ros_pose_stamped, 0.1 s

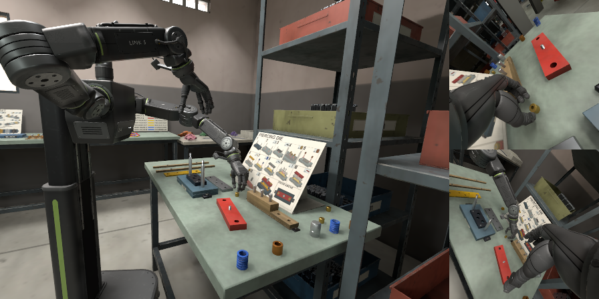R 423 -261 369, 0 0 -100, 70 71 0, 81, tips 13 -10 103, 18 89 104, 3 90 105, -11 90 102, -24 88 86. L 609 -63 40, 0 0 -100, -43 90 0, 28, tips 13 -19 104, 20 -59 106, 5 -59 105, -8 -34 55, -18 -33 50. Base. Camera 451 -957 372, 11 98 -18, 99 -10 4
right_pose: {position: {x: 0.4225, y: -0.2607, z: 0.3687}, orientation: {x: 0.379, y: 0.925, z: 0.001, w: 0.000}}
right_gripper: {position: 0.0806}
right_thumb: {thumb_x: 0.0126, thumb_y: -0.0104, thumb_z: 0.1033}
right_index: {index_x: 0.0177, index_y: 0.0890, index_z: 0.1043}
right_middle: {middle_x: 0.0033, middle_y: 0.0897, middle_z: 0.1053}
right_ring: {ring_x: -0.0105, ring_y: 0.0900, ring_z: 0.1022}
right_little: {little_x: -0.0237, little_y: 0.0879, little_z: 0.0857}
left_pose: {position: {x: 0.6089, y: -0.0630, z: 0.0404}, orientation: {x: -0.219, y: 0.976, z: 0.001, w: 0.000}}
left_gripper: {position: 0.0277}
left_thumb: {thumb_x: 0.0127, thumb_y: -0.0190, thumb_z: 0.1045}
left_index: {index_x: 0.0199, index_y: -0.0591, index_z: 0.1056}
left_middle: {middle_x: 0.0048, middle_y: -0.0594, middle_z: 0.1054}
left_ring: {ring_x: -0.0079, ring_y: -0.0339, ring_z: 0.0554}
left_little: {little_x: -0.0176, little_y: -0.0329, little_z: 0.0497}
base: {forward: 0.0000, left: 0.0000, turn_left: 0.000}

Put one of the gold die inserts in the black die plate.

right_pose: {position: {x: 0.4226, y: -0.2608, z: 0.3687}, orientation: {x: 0.379, y: 0.925, z: 0.000, w: 0.001}}
right_thumb: {thumb_x: 0.0125, thumb_y: -0.0103, thumb_z: 0.1033}
right_index: {index_x: 0.0178, index_y: 0.0890, index_z: 0.1043}
right_middle: {middle_x: 0.0033, middle_y: 0.0896, middle_z: 0.1053}
right_ring: {ring_x: -0.0106, ring_y: 0.0899, ring_z: 0.1022}
right_little: {little_x: -0.0237, little_y: 0.0878, little_z: 0.0858}
left_pose: {position: {x: 0.6085, y: -0.0634, z: 0.0243}, orientation: {x: -0.219, y: 0.976, z: -0.002, w: -0.003}}
left_thumb: {thumb_x: 0.0129, thumb_y: -0.0191, thumb_z: 0.1049}
left_index: {index_x: 0.0199, index_y: -0.0593, index_z: 0.1057}
left_middle: {middle_x: 0.0048, middle_y: -0.0596, middle_z: 0.1055}
left_ring: {ring_x: -0.0079, ring_y: -0.0339, ring_z: 0.0553}
left_little: {little_x: -0.0182, little_y: -0.0328, little_z: 0.0496}
base: {forward: 0.0001, left: -0.0002, turn_left: 0.000}
